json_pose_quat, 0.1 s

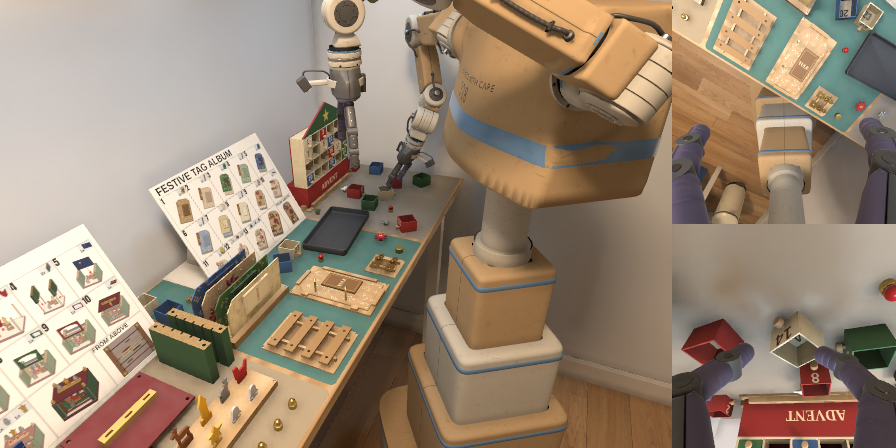R 116 -519 61, 29 -27 -92, 68 73 0, 52, tips 0 -34 146, 0 35 147. L 348 -11 380, 0 0 -100, 0 -100 0, 126, tips 0 75 146, 0 -74 147. Base. Camera 473 807 679, -10 -86 -49, -99 14 -5
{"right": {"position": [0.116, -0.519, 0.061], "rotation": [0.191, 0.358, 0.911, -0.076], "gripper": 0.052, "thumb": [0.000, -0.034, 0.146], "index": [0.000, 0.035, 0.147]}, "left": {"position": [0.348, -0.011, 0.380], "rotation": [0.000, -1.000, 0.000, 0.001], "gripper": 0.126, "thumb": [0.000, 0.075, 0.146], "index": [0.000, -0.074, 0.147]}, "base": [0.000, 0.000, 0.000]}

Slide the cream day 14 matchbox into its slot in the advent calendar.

{"right": {"position": [0.103, -0.526, 0.061], "rotation": [0.230, 0.172, 0.957, -0.038], "gripper": 0.032, "thumb": [0.000, -0.022, 0.146], "index": [0.000, 0.022, 0.147]}, "left": {"position": [0.347, -0.011, 0.380], "rotation": [0.000, -1.000, 0.000, 0.000]}}
